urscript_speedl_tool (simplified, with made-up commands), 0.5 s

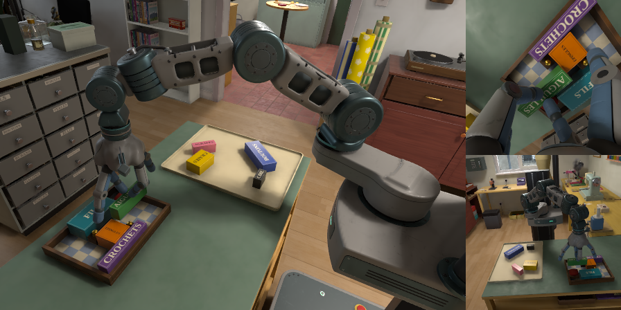R -216 503 530, 1 100 0, -93 1 38, 7, tips 0 -14 156, 97 0 156, 0 13 156, -98 0 156. Base. Camera 605, 5 58 81, 100 -8 0

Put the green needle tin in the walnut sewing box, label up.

speedl(in_tool([-0.002, 0.000, 0.003, -0.05, 0.00, 0.00]), a=5)
rq_move(255)
set_thumb([0.000, 0.000, 0.000])
set_index([0.000, 0.000, 0.000])
set_middle([0.000, 0.000, 0.000])
set_ring([0.000, 0.000, 0.000])
set_base([0.000, 0.000, 0.000])
